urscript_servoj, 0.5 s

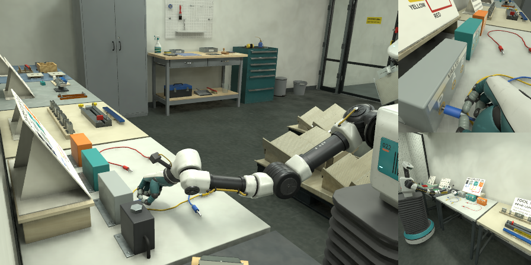R joints 59 1 49 -32 -68 91, 747 -323 32, 50 11 -86, 21 -98 0, 0, tips 18 35 106, 19 54 107, 6 43 66, -10 40 59, -21 39 53. Torso joints 263. Base. Camera 903 672 612, -31 -90 -32, -95 32 3
servoj([1.0301, 0.0158, 0.8619, -0.5562, -1.1880, 1.5867])
rq_move(255)
set_thumb([0.018, 0.035, 0.106])
set_index([0.019, 0.054, 0.107])
set_middle([0.006, 0.043, 0.066])
set_ring([-0.010, 0.040, 0.059])
set_little([-0.021, 0.039, 0.053])
set_torso([0.263])
set_base([0.000, 0.000, 0.0000])

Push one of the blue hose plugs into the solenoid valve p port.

servoj([1.1031, 0.0086, 0.7147, -0.5783, -1.1232, 1.6323])
rq_move(254)
set_thumb([0.018, 0.045, 0.101])
set_index([0.020, 0.045, 0.102])
set_middle([0.006, 0.044, 0.063])
set_ring([-0.010, 0.041, 0.057])
set_little([-0.021, 0.040, 0.051])
set_base([0.000, 0.000, -0.0001])
